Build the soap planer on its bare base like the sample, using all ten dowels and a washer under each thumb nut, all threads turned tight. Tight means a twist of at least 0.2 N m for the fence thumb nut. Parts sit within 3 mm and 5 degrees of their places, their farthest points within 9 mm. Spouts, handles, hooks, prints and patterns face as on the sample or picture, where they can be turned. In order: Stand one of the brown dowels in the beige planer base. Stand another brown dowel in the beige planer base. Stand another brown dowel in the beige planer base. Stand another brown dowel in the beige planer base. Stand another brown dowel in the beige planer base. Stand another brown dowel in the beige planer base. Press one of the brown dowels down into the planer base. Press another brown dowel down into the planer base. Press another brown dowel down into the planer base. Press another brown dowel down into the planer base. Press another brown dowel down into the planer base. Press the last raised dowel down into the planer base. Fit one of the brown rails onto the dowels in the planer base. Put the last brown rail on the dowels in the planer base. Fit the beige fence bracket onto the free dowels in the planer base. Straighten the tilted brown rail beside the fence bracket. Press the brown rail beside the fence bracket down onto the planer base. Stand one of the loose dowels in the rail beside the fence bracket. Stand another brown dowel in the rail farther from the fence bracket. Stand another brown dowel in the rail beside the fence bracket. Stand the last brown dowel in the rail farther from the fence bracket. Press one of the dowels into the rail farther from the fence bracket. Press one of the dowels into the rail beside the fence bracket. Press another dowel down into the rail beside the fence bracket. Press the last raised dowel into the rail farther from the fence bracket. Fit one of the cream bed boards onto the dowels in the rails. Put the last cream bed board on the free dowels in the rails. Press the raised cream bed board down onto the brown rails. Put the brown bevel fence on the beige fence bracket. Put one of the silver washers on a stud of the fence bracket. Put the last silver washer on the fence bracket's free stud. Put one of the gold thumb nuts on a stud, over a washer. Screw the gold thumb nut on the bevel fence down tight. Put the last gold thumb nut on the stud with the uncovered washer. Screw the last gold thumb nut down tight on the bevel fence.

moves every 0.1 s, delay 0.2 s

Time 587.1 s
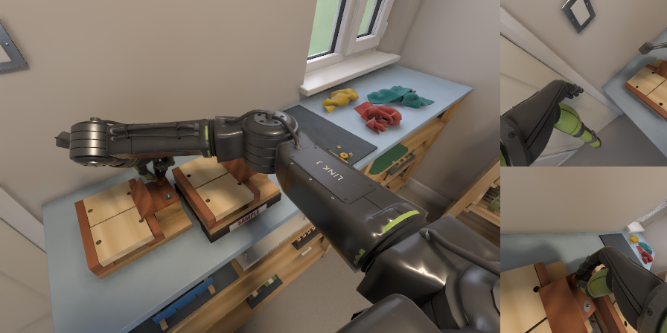C543 R440605354503600504543495590007t513535624i523558626m506557625r491540566l479539559e505556325 L376549294501600500546500411096t515512623i521394624m504394625r487393622l472396602e372540209

R501495499
R502495500t500500501
R501495500t498500500
hold
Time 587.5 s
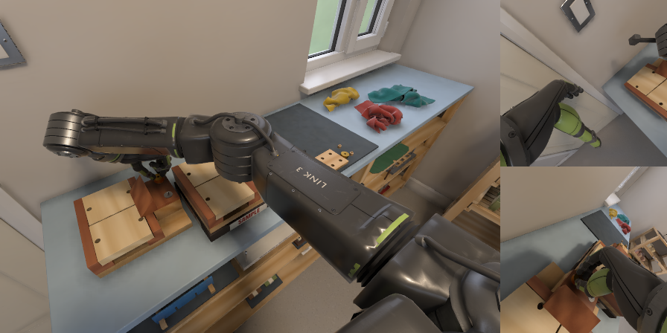C543 R440603353505600503562495579007t517536624i523558626m506557626r491540566l479539559e499554320 L376548294501600501545500411096t515512623i521394624m504394625r487393622l472396602e373539209

hold
R501498499501482500500
R502498499500463500500m500501499
R504499500500453501500
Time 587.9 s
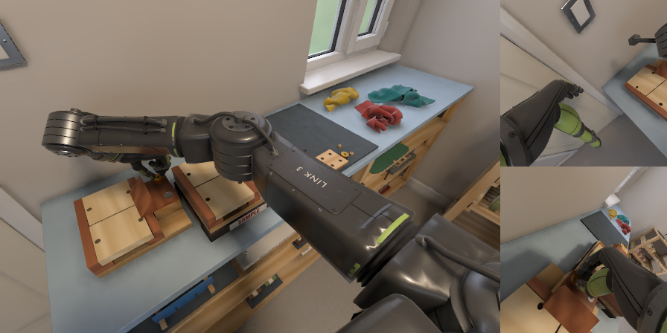C543 R440603353504600504553494584006t515536624i523558626m506557626r491540566l479539559e501554322 L376549294501600501545500411096t515512623i521394624m504394625r487393622l472396602e373539209

R504499500500447501500e552495527
R503499499499443500500e554494522
R502499499499442500500
R502500499499445501500e549504513
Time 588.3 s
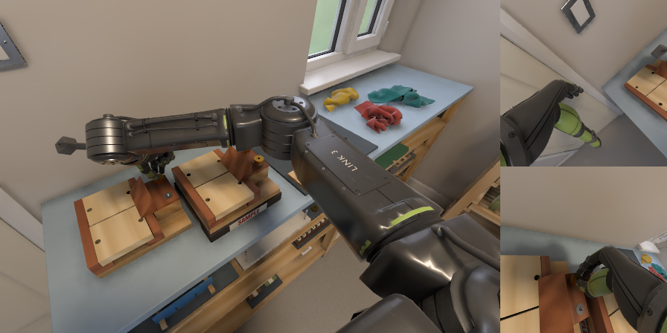C543 R440603354500600505479495598007t515536624i523558626m506558625r491540566l479539559e523552334 L376549294501600501545500411096t515512623i521394624m504394625r487393622l472396602e372540208

R501498500500450501500e538499507 Le500499500
R501499501500455501500
R501499501499459501500
R501498502499461501500
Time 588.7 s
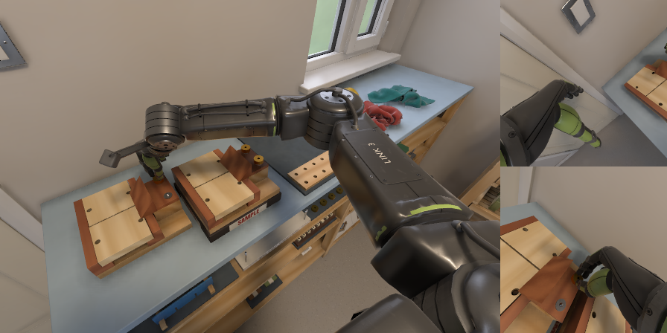C543 R440603353497600503414496550007t515536624i523558626m506558625r491540566l479539559e539552337 L376549294501600500545500411096t515512623i521394624m504394625r487393622l472396602e372539208

R501499502500463501500
R501499501500463501500
R500499500500462500500
R500498500500461500500e472520494
